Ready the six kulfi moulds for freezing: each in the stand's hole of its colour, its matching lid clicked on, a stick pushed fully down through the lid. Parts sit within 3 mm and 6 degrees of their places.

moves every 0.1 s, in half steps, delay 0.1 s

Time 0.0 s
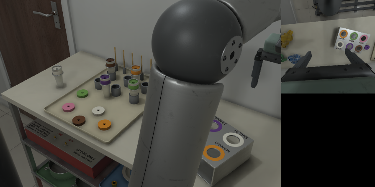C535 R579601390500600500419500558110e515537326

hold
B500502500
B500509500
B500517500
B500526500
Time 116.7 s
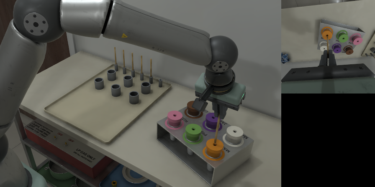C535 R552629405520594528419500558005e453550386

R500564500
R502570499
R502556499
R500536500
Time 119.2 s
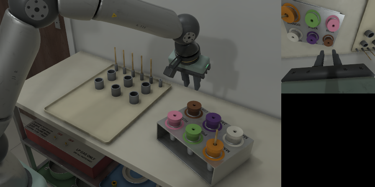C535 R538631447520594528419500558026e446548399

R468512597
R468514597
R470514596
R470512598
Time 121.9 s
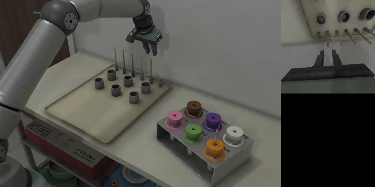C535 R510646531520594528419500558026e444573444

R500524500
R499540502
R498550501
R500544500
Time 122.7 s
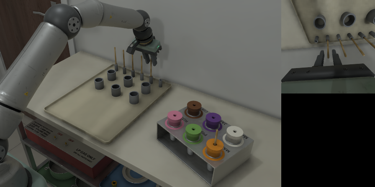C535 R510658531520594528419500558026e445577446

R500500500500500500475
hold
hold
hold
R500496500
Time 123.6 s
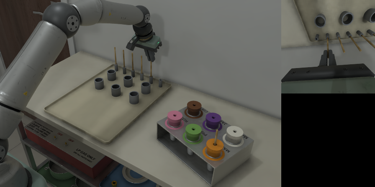C535 R510652531520594528419500558005e445575446

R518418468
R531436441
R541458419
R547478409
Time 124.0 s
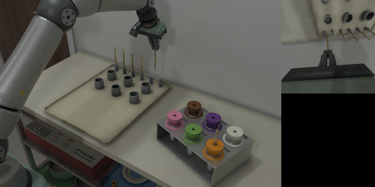C535 R515635522521594528419500558005e444568439

R550486406
R550486406
R549486404
R550486406
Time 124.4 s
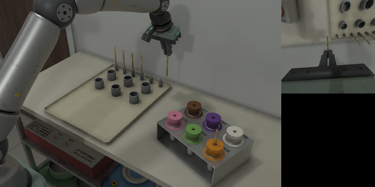C535 R526632501520594528419500558005e447560427

R550484406
R548484407
R548486407
R550486406
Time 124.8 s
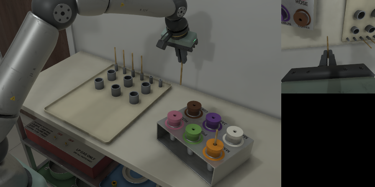C535 R537629480520594528419500558005e450556416

R550486406
R550488406
R550490406
R550492406
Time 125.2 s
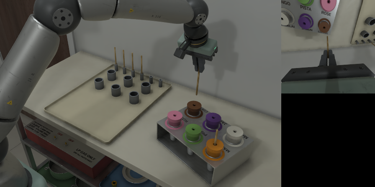C535 R549626459520594528419500558005e455555407

R550494406
R549494404
R550494406
R549494409
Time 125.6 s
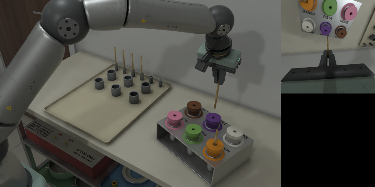C535 R560624438520594528419500558005e460557399

R544502416
R536510429
R525514455
R514516477
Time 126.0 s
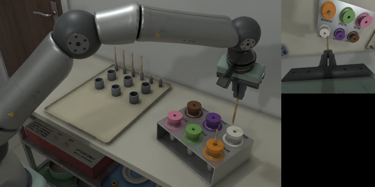C535 R569625420520594528419500558005e467562392

R505510490
hold
hold
hold
R499512502
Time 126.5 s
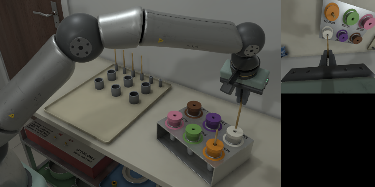C535 R570627418520594528419500558005e469563390

R499524502
R499538502
R500548500e506506507
R500562500e510510507
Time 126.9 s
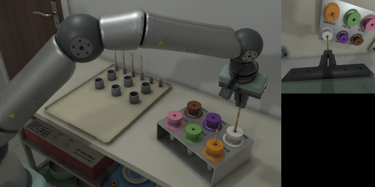C535 R570632419520594528419500558005e469564390

R501570502
R500558500
R499536498
R499516498
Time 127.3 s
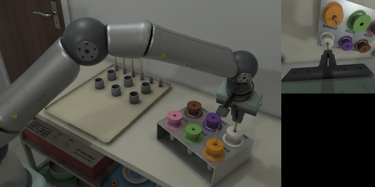C535 R570646419520594528419500558005e471566391

R500504500
hold
hold
R500500500500500500521
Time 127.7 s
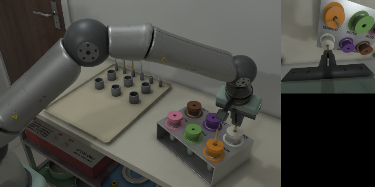C535 R570647419520594528419500558005e472567391

R500496500
R500482500
R500462500
R499434502
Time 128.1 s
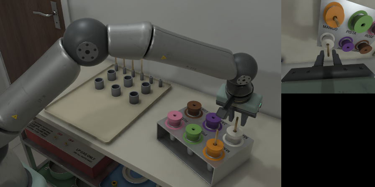C535 R570645419520594528419500558026e471566391

R496416509
R481426535
R464452562
R452482580
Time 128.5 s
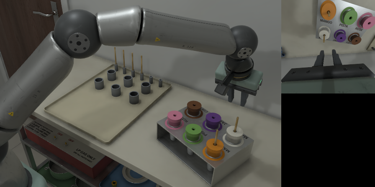C535 R567629424520594528419500558026e467562393

R448502588
R448512592
R448512592
R447512590
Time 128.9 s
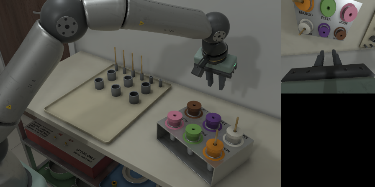C535 R555629444520594528419500558026e459557400

R448512592
R446514593
R447514590
R447510590
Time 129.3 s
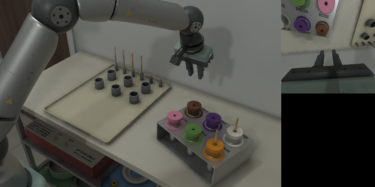C535 R543632464520594528419500558026e453555408

R448512592
R448512592
R448512592
R447514590
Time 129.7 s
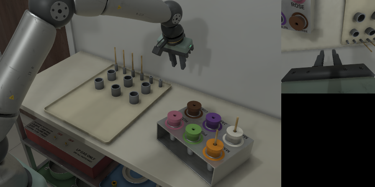C535 R531635485520594528419500559026e449555417

R447514590
R448512592
R448512592
R448512592
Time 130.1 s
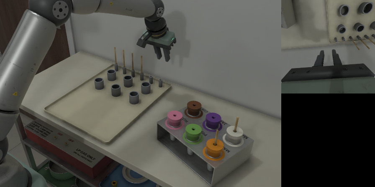C535 R519638506520594528419500558026e445559427

R447512590
R447512590
R449514590
R454518580
